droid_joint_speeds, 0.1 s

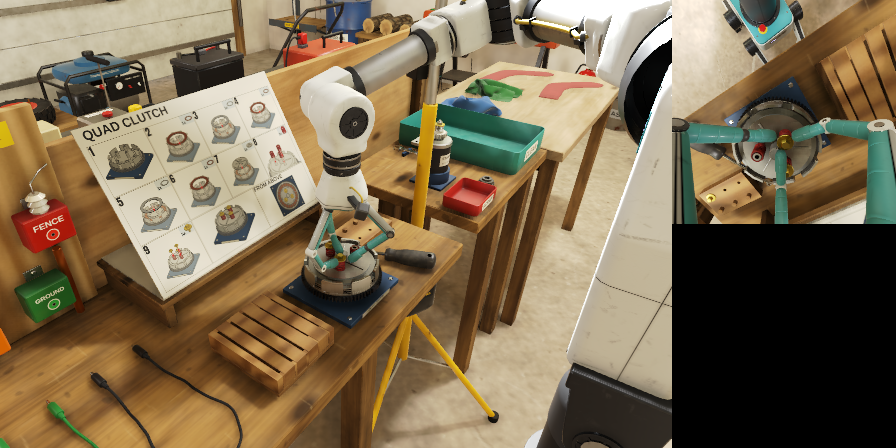R joints 91 46 -110 108 -96 71 -143, 438 -153 52, 0 -1 -100, 90 44 0, 23, tips 0 -18 168, 16 9 167, -17 5 166. Torso joints 434. Base. Camera 59 414 591, 48 -69 -54, -82 -57 0

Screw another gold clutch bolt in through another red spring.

[0.00, -0.01, 0.01, 0.01, -0.01, 0.04, -0.21, 0.92, 0.000, 0.010, 0.000, -0.011, -0.006, -0.003, 0.010, -0.010, -0.001, 0.000, 0.000, 0.000, 0.00]
